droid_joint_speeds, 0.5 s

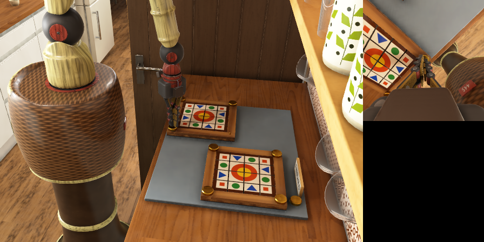R joints 0 4 53 112 0 11 55, 379 1 68, 0 0 -100, -82 -57 0, 0. Torso joints 417. Base. Camera 385 -1160 843, 2 83 -55, 100 -2 0

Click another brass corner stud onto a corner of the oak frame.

[0.00, 0.10, 0.05, -0.08, 0.00, -0.06, 0.00, 1.00, -0.001, 0.000, 0.000, 0.000]
